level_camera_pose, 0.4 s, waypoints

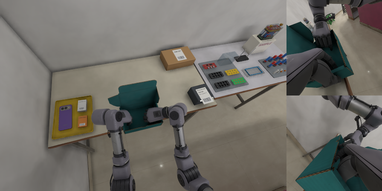R 71 792 275, -31 90 31, -92 -20 -34, 10, tips 15 29 125, 22 64 126, 5 44 74, -11 40 66, -27 38 59. L -68 777 225, -7 100 -3, -90 -7 -43, 21, tips 17 -28 126, 22 -62 125, 5 -65 126, -12 -66 123, -27 -38 60. Base. Camera 1634, 5 88 48, 100 -5 0
R518698319469590531408480466010t500500500i500500500m500500500r500500500l500500500 L483694306493600497410493457021t500500500i500500500m500500500r500500500l500500500 B500500500

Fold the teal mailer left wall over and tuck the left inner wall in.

R518702318469590529408479467025t508484502i500501500 L482695305494600497411493456005t506468488m500506498r501514496l500500499
